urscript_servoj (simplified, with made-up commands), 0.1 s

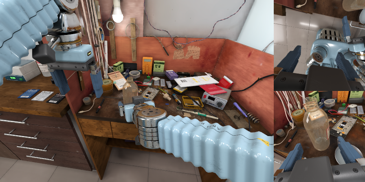R joints -108 8 -54 124 -83 31 90, 432 78 86, 84 34 -43, 38 -92 0, 94. L joints 64 -18 70 73 -3 115 3, 321 208 213, 0 0 -100, 0 -100 0, 94. Torso joints 246. Camera 59 13 408, 82 11 -57, 14 -99 0
right: servoj([-1.8777, 0.1313, -0.9483, 2.1580, -1.4492, 0.5385, 1.5752])
right: rq_move(0)
left: servoj([1.1146, -0.3179, 1.2186, 1.2769, -0.0553, 2.0081, 0.0597])
left: rq_move(0)
set_torso([0.246])

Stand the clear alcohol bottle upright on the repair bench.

right: servoj([-1.9609, -0.0172, -0.8918, 2.2014, -1.4229, 0.7260, 1.5269])
left: servoj([1.1159, -0.3178, 1.2202, 1.2769, -0.0560, 2.0076, 0.0598])
